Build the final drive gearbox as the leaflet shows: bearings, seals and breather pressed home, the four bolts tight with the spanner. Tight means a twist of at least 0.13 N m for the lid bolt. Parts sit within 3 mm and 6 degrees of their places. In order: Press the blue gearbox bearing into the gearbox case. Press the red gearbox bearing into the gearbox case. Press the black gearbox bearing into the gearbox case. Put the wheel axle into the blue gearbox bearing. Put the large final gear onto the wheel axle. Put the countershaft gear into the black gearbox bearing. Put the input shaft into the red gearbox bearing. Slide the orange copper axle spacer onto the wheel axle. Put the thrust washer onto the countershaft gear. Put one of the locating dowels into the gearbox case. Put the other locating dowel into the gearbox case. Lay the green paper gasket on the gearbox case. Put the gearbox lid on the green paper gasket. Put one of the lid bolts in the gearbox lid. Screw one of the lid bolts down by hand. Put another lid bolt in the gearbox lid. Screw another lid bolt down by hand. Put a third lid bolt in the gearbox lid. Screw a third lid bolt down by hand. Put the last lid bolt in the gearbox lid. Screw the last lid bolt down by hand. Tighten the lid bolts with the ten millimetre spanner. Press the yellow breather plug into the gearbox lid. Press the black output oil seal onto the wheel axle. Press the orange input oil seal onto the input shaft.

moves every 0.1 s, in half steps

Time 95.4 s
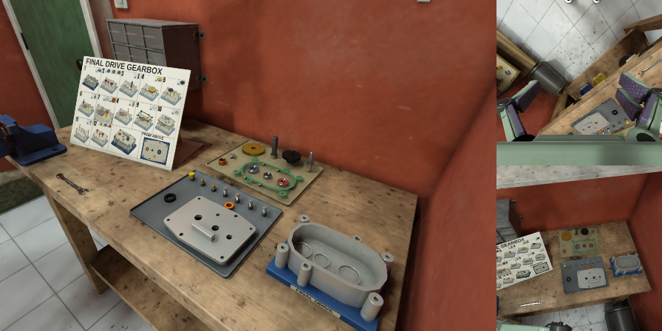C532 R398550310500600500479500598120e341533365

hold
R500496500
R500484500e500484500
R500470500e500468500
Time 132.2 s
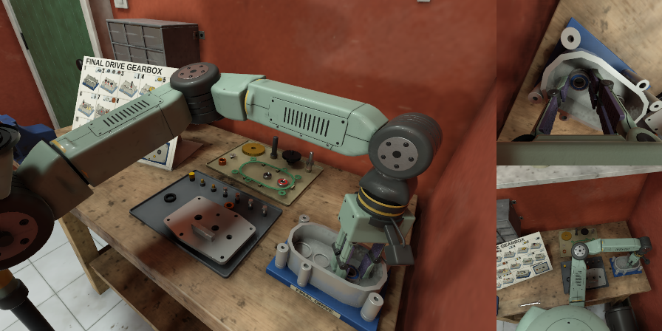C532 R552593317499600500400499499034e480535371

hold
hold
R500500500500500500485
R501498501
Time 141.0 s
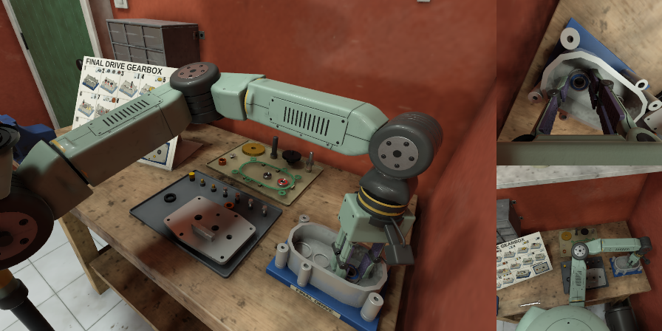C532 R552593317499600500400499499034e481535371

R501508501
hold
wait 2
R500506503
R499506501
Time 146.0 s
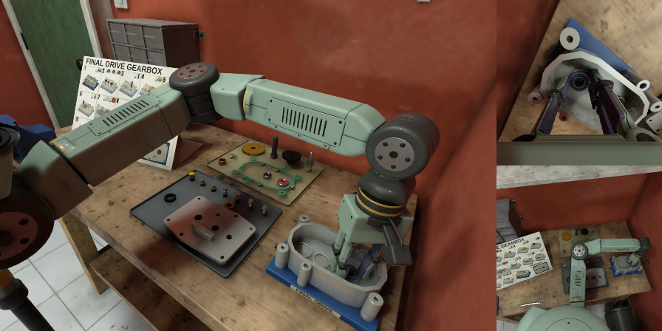C532 R552593317500600500400500500034e480535371

R497508503
R500508503
hold
hold
R501508501
R503508500
R500508500
hold
R499508499
R497508500
R499508501
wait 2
R497508500
R499508501
hold
R499508501500502500500
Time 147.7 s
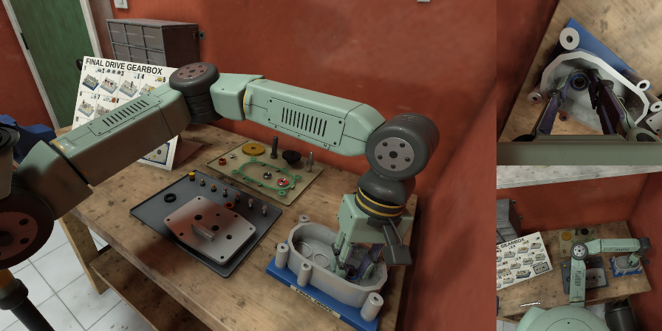C532 R552593317500600500400500500034e480535371

hold
hold
R500508500500494500500
hold
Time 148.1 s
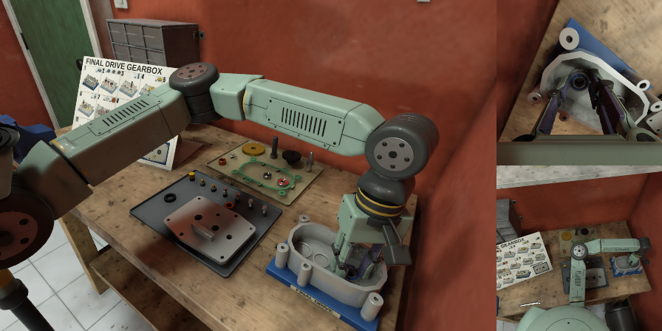C532 R552593317500600500400500499034e480535371

R499508501
R499508501500504500500
R499508499500508500500
R500508500501504501500
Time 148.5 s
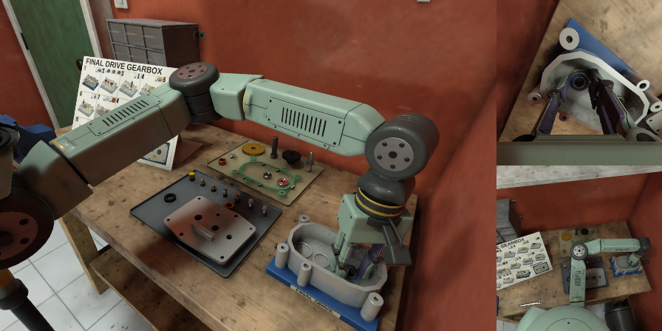C532 R552593317500600500400500501034e480535371

R499508501500496500500
R497508503500492500500
R499508501
R500508503501504501500
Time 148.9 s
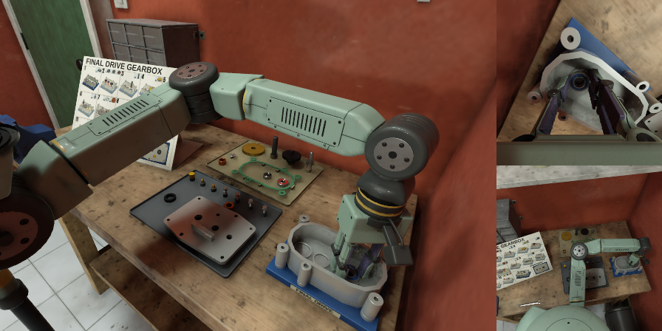C532 R552593317500600500400500498034e480535371

R500508503500508500500
hold
R500508503500498500500
R501508504500492500500
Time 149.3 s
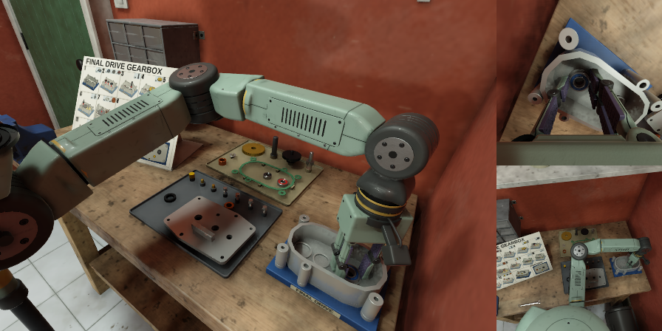C532 R552593317500600500400500500034e480535371

hold
R503508503501502501500
R501508501501508501500
hold
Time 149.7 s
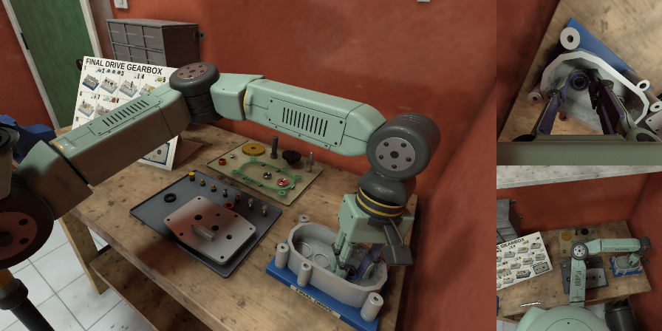C532 R552593317500600500400500500034e480535371

R501508501500500500500
R501508501500494500500
R503508500500494500500
R500508500500500500500
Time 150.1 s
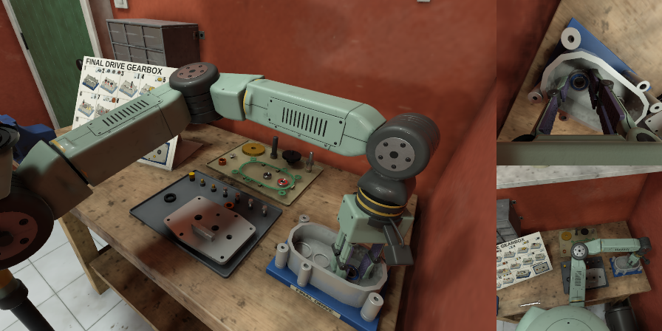C532 R552593317500600500400500498034e480535371

R497508500500506500500
R499508501500506500500
hold
R499508501500496500500
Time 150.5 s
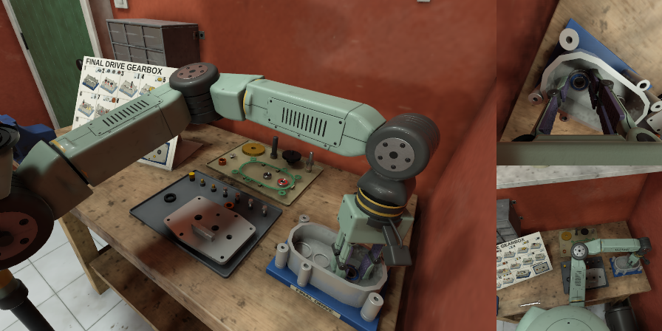C532 R552593317500600500400500501034e480535371

R497508503500492500500
R497508503500496500500
R500508503501504501500
R499508501501508501500
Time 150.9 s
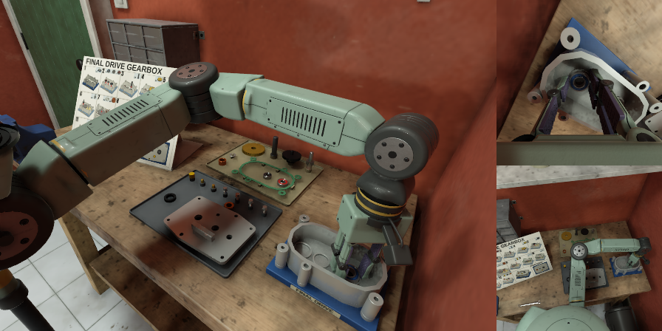C532 R552593317500600500400500499034e480535371

R499508501500504500500
R500508503499498501500
R500508503500494500500
hold
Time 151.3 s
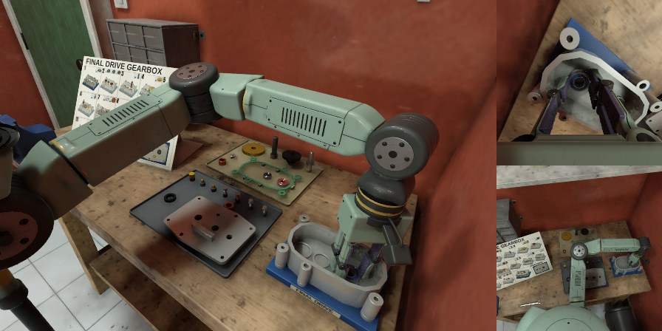C532 R552593317500600500400500499034e480535371

R499508501501502501500
R500508503500506500500
R501508501
R501508501500498500500
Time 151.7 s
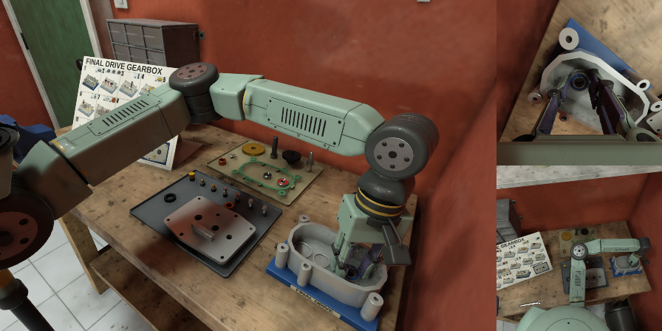C532 R552593317500600500400500501034e480535371

R499508501500494500500
R500508503
R501508501500500500500
R500508500500506500500
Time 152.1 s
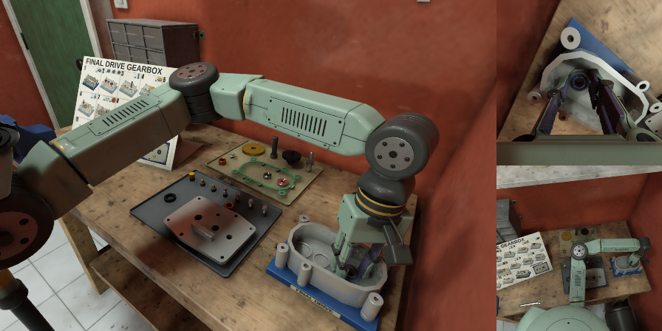C532 R552593317500600500400500499034e480535371

R499508501
R499508501500500500500
R500508503501494501500
R500508503501494501500
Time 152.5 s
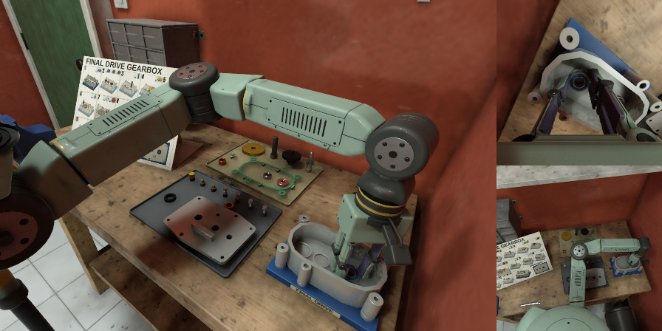C532 R552593317500600500400500499034e480535371

R499508501500498500500
R499508504500506500500
R501508504500508500500
R501508504500502500500
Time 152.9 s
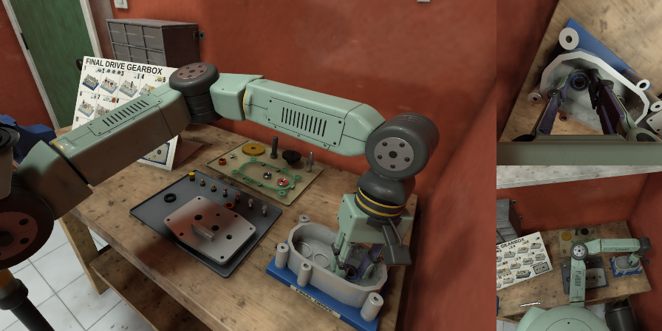C532 R552593317500600500400500501034e480535371

R500508503500496500500
R503508503501492501500
R503508503501496501500
R500508503500504500500
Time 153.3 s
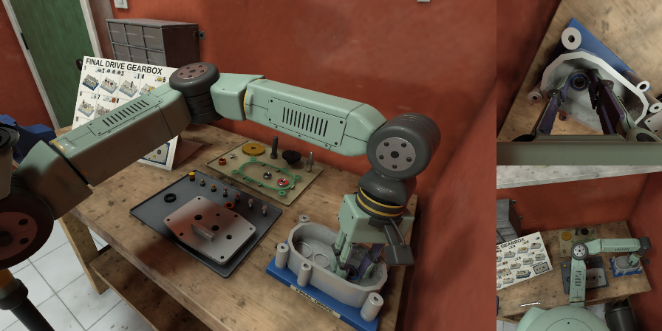C532 R552593317500600500400500498034e480535371

R501508501500508500500
hold
R500508500500496500500
R500508500500492500500
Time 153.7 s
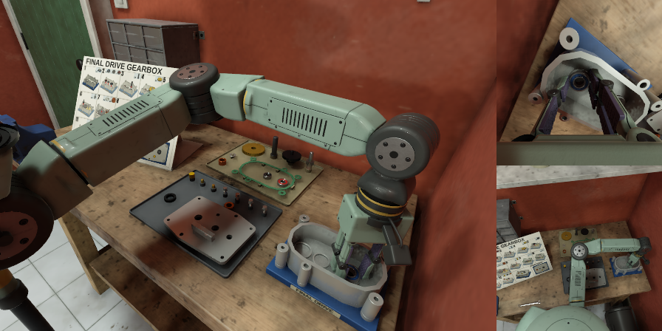C532 R552593317500600500400500500034e480535371

hold
R497508500500502500500
R497508500500508500500
R499508501
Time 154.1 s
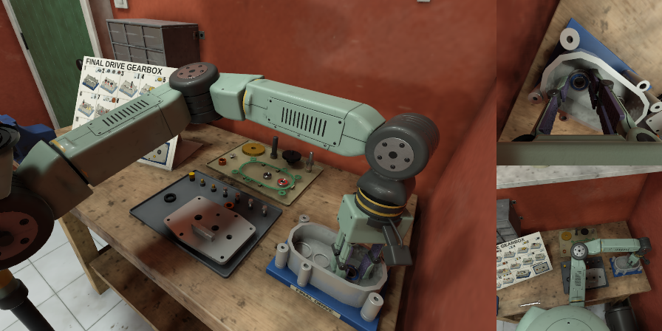C532 R552593317500600500400500501034e480535371

R499508501500498500500
R499508501500494500500
R499508504501494501500
R499508501501500501500
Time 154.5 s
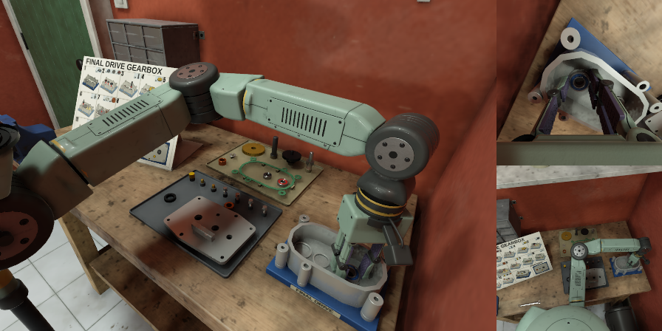C532 R552593317500600500400500498034e480535371

R499508501500506500500
R499508501500506500500
R500508503500502500500
R500508503500496500500
